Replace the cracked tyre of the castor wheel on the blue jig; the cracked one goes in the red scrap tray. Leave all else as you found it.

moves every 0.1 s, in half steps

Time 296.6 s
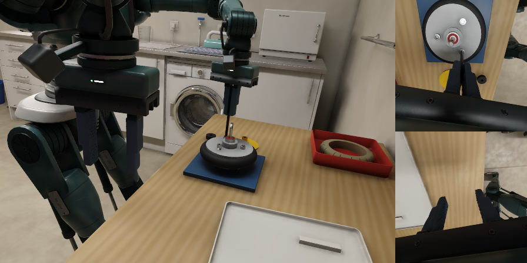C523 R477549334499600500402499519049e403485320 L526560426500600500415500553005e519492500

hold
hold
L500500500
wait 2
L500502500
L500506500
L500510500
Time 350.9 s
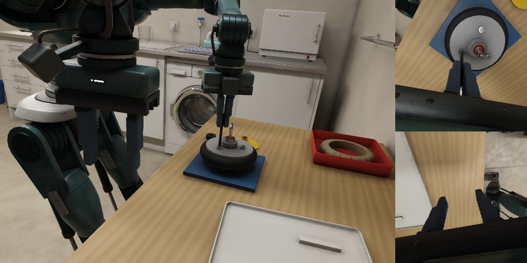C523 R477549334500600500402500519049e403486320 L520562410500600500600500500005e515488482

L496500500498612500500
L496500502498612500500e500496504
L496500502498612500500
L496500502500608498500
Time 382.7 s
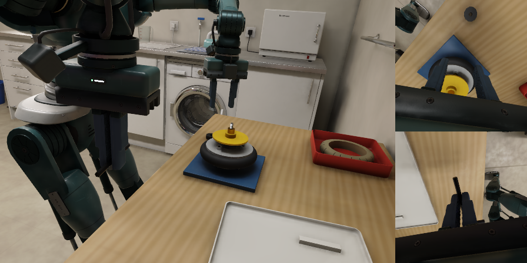C523 R477549334500600500402500519006e403488320 L522560442500600500595500531044e519487515

L493504539502412500500
L493506537502414500500
L493508537500414502500
L492508535500414500500
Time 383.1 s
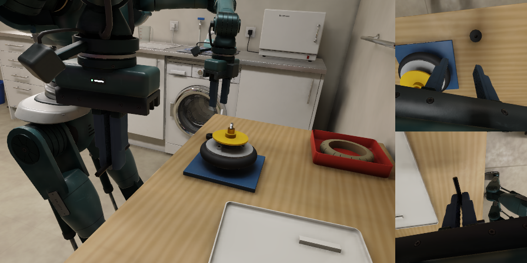C523 R477549334500600500402500519006e403487320 L520561451500600500556500583044e518487523

L494510533500414500500
L494512529500412502500
L495516525502412502500e495502523
L497534525502430500500e496512517
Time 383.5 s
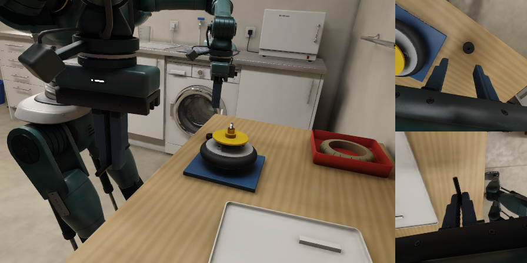C523 R477549334500600500402500519006e403487320 L519564457500600500494500600044e516488529

R500500500 L495568527500464500500e498532512
L495584523500490500500
L497574510
L498548502
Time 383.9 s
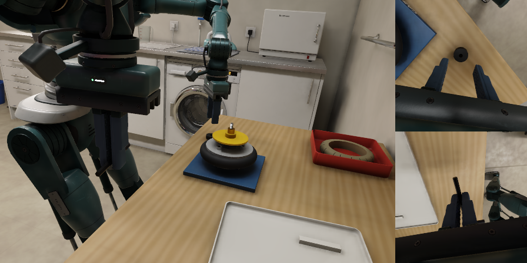C523 R477549334500600500402500519006e403487320 L518580462500600500478500597044e516496531

L500520500
hold
hold
L500520500
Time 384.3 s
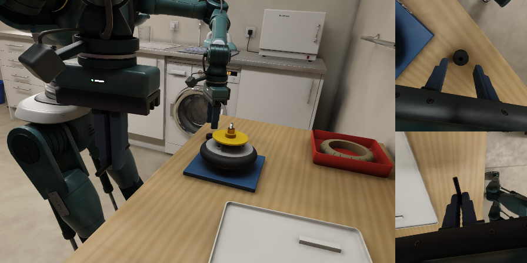C523 R477549334500600500402500519006e403487320 L518582462500600500478500598044e516497530

L502542500
L502550500
L502544500
L500528502
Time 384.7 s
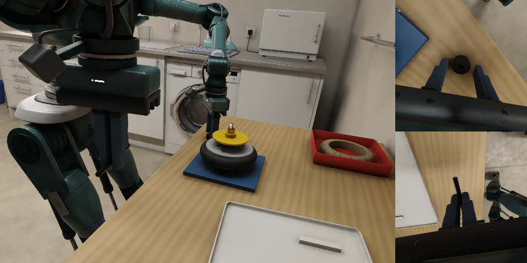C523 R477549334500600500402500519006e403487320 L518592462500600500478500598044e516503528

hold
hold
L500498500500500500460
L500500500500500500460
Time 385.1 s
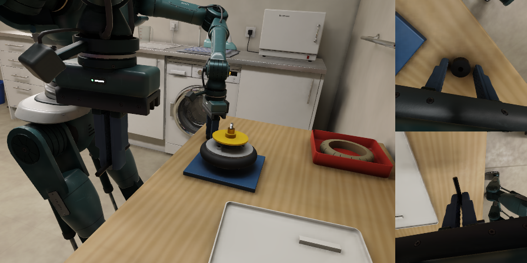C523 R477549334500600500402500519006e403487320 L518593462500600500478500598040e516504528

L500500500500500500460
hold
hold
hold
L502474500
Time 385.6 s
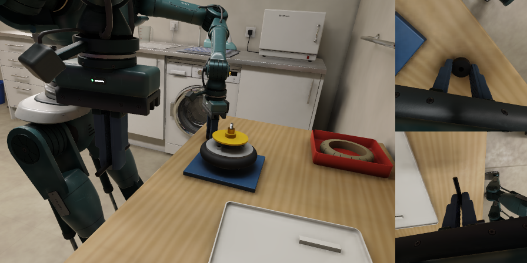C523 R477549334500600500402500519006e403487320 L518593462500600500478500598030e516504528

L502446500e503462508
L500414500
L500392498
L502384486
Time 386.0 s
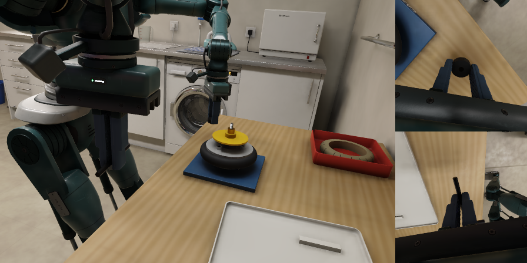C523 R477549334500600500402500519006e403487320 L518576461500600500478500598030e516494531

L504392467500494502500
L508422433500466502500
L514456402500436500500e518478405
L516482385502428500500e516492385
